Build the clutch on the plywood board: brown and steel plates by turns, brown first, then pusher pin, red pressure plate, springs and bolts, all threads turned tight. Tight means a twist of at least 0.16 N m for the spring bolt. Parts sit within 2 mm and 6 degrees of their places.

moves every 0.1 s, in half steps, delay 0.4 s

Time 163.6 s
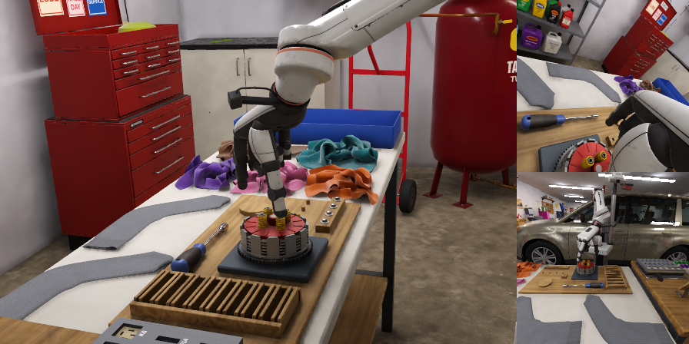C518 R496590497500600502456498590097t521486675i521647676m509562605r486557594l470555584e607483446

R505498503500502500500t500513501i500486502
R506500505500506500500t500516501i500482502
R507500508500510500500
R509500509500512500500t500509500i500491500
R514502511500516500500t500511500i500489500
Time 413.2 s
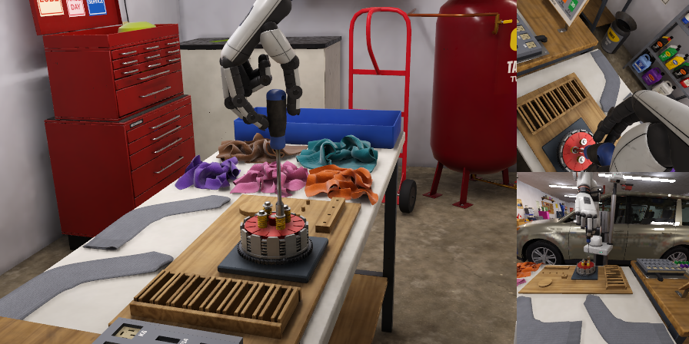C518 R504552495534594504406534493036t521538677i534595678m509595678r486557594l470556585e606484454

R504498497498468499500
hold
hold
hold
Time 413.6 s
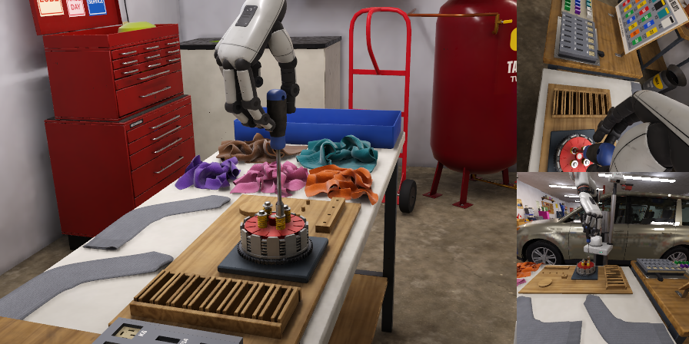C518 R504552495525594522426534441036t521538677i534595678m509595678r486557594l470556585e601487457

hold
hold
Rt500502500i500498500
Rt500505500i500494500m500496501
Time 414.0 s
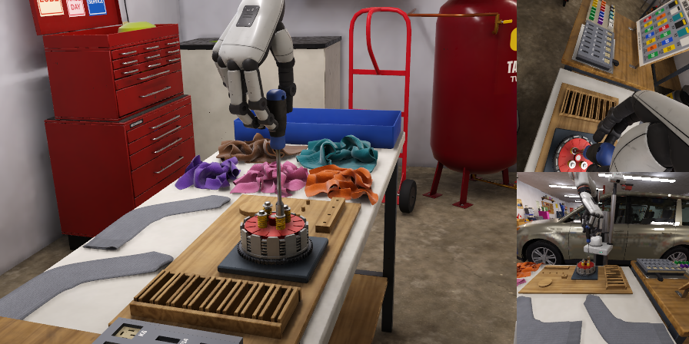C518 R504552495522594525435534431036t521538677i534595678m509595678r486557594l470556585e599488458

R503498499498500499500t500505500
R503498499498504499500t500501500i500498500m500495500
R502498501500522500500m500494499
R501498503500544500500t500500499m500494499
R500498504500562500500t501508498i499494499m500498499
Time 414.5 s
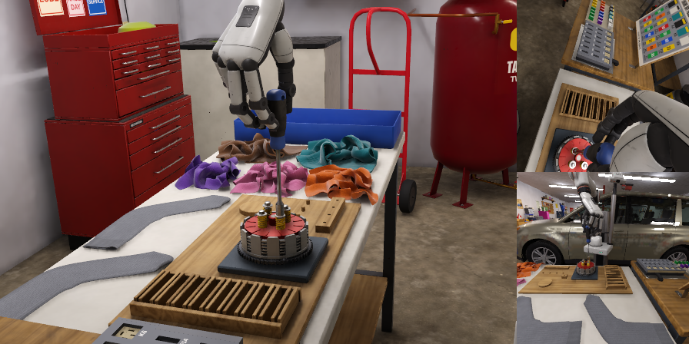C518 R504552495523594525435534431031t521540677i534592679m509593678r486557594l470556585e599488458

R499498506502576501500t502521495i498489497m500494497r500501496l501500497
R502498505502584501500t503531491i498485496m499489495r500500496
R504496506502586501500t503532490i497484495m499487494r500500496l501501496
R503498508502584501500m499485494r500500496l501501496
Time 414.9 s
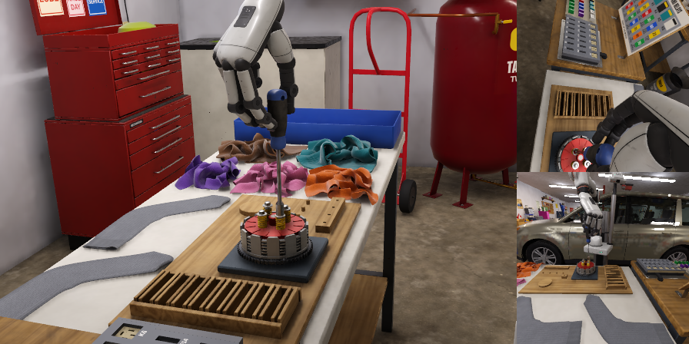C518 R504552495529594518422534448031t521538677i534591679m509589678r486557594l470556585e600487457

R505498507504584500500r500500496
R506498505503584499500r500501496l500501497
R506498505503584499500r500501496l500501497
R508498506504586497500
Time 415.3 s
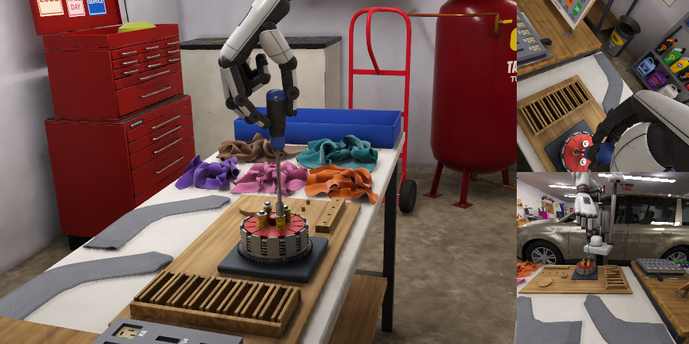C518 R504552495533594495407534512027t520542676i534590679m508590678r486557588l470557580e607484453

R510498503502588496500r499501496l500501497
R510498503501592498500
R513498502501596498500i498483494r499501497l500501497
R513498500500598496500r500502498
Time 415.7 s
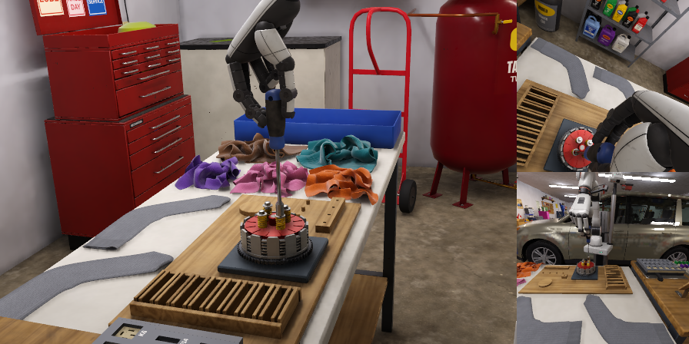C518 R504552496523594476433533567026t520543676i534590679m508590678r486558584l470558576e610483450

R512498499500600496500
R508498497499600497500
R509498495497592496500
R509498495497574496500
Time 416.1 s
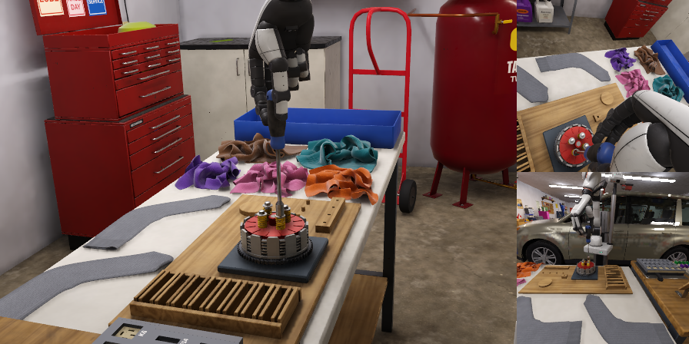C518 R505552496501594467494533594026t520543676i534589678m508590678r486559580l469559573e608483449

R507498495497562496500
R505498494496558498500t506530490i497484495r499501499
R505498494496558498500
R505498494496560498500t509529490
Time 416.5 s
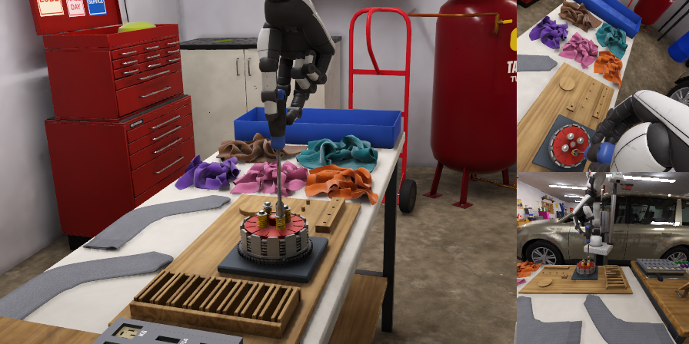C518 R505552496481594473551533580026t519543676i535589678m508590678r486560580l469559572e603485450

R505498494497560501500
R505498494497560501500t512529491m500483493
R504498495496548500500
R504498497496526500500t516529491
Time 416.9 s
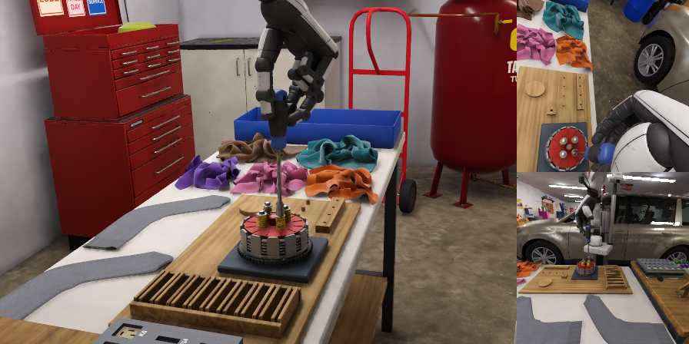C518 R506552496472595484581532550026t516543676i535588678m508591678r485561579l469559572e598487452

hold
Rt519529491i496486495
hold
R501498498t511517496i497492497m499490496
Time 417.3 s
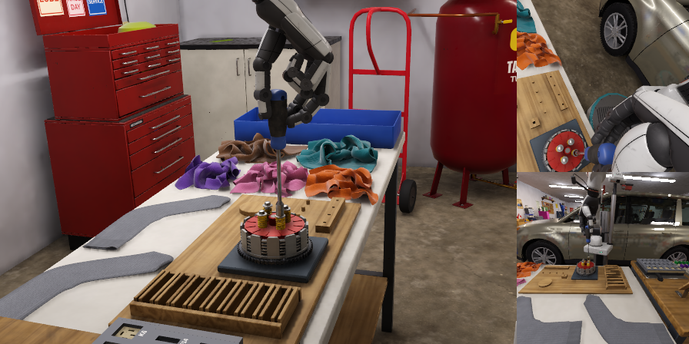C518 R506552496469595496593532516025t513544676i535587678m510591678r485561579l469559572e593490454

Rt501502500i500499500m500499500
R501498498496504503500t500499500i500501500m500501500
R501498498t501499500i500501500m500502500
R502498501496492503500t501499500i500502500m500503500
R501498503496472503500t501498500i500502500m500503500
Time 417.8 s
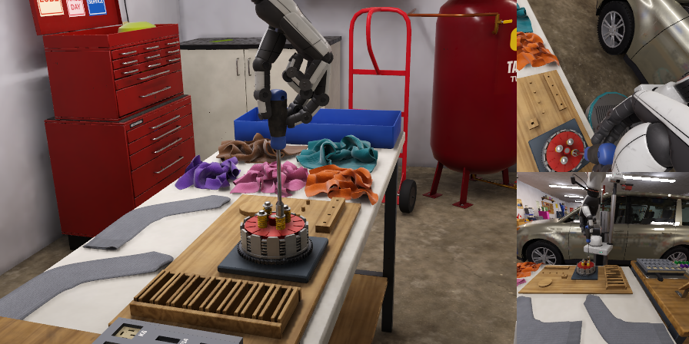C518 R506552495469595495593532516026t512543676i535588678m510592678r485561579l469559572e593490454

R502498505499448502500t505496500i499507500m500503500r500499502l500499502
R502496505499424502500t508496501m499501500r500497509l501497508
R500496504501408503500t507498501i498504500r500499507l501498505
R497496505501400503500i499500500r500499504l502497505
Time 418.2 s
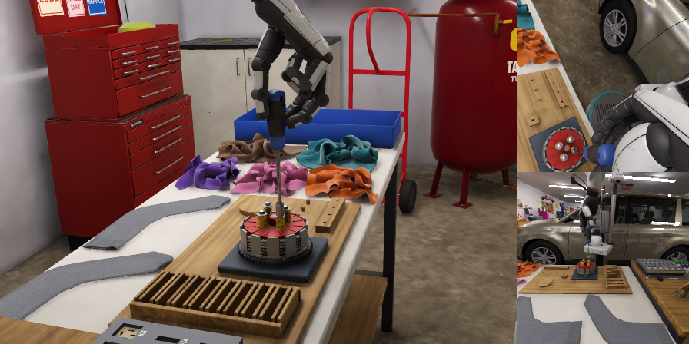C518 R505552495468594492592533520030t512541676i536590678m510594678r485561579l469559572e593490454

R496496505501400503500t502501500r500500503l501498504
R496498505503402504500
R496498503503400504500r500500503
R497496501503400504500r500500503l500500502
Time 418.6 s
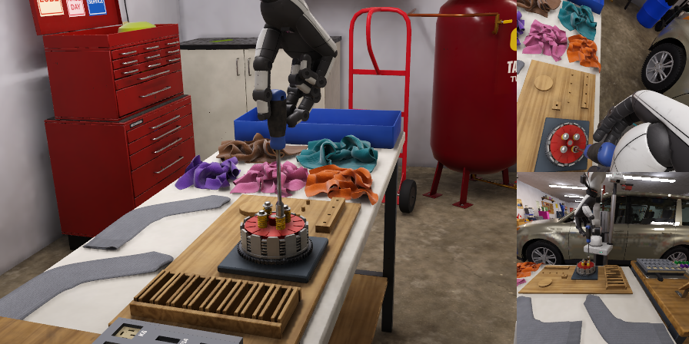C518 R505552495480594471557535574038t520537677i534596678m509596678r486559587l469556579e600486451

R498496499503404504500r500500503
R496496498502406505500r500500503l501501502
R497498496502408505500r500499502l501501501
R499496497503412504500
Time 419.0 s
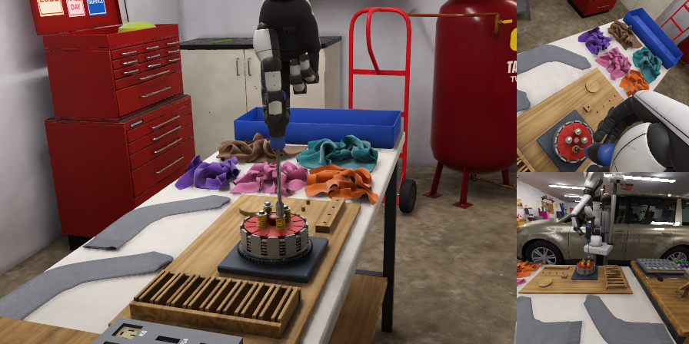C518 R504552495506594465490535593037t521537677i534595678m509596678r486558591l470555583e606484450

R500496496501416503500
R498498495498416504500
R500498496498418504500
R503498495498418504500
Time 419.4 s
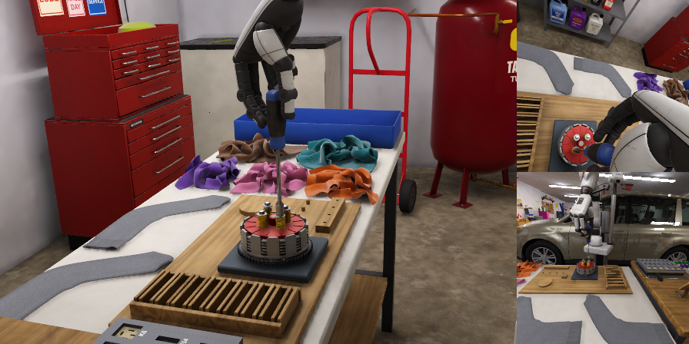C518 R504552495524594476437534569037t521537677i534595678m509596678r486557594l470555584e609483450

R503498493499420502500
R504500495499418502500
R505498494497416501500
R505498494498418499500
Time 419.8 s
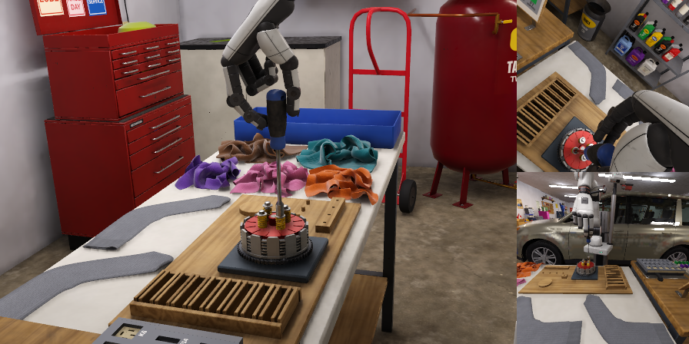C518 R504552495534594498406534510037t521537677i534595678m509596678r486557594l470555584e607484453

R504498495498428499500
R506500496498444499500
R504500500498470499500
R504498500
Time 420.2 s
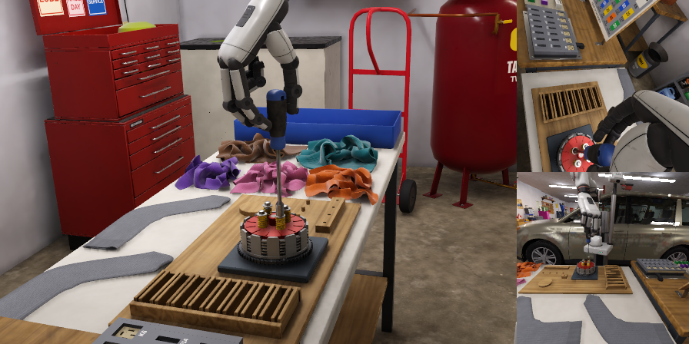C518 R504552495528594518418534453037t521537677i534595678m509596678r486557594l470555584e603486456

hold
hold
Rt500502500i500498500m500497500
Rt500505500i500495500m500494500
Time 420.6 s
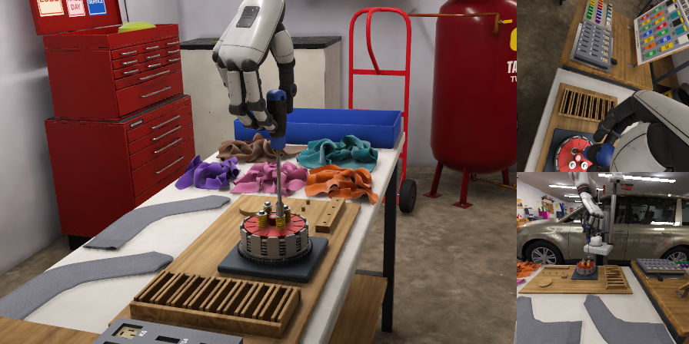C518 R504552495522594525434533432037t521537677i534595678m509596678r486557594l470555584e600488457

Ri500495500m500494500
Rt500505500i500495500m500494499
Rt501503499i500499500m500497499
Rt501511497i499496498m500495497r500500497l500501498
Rt502518495i498493497m499492496r500500496l501500496
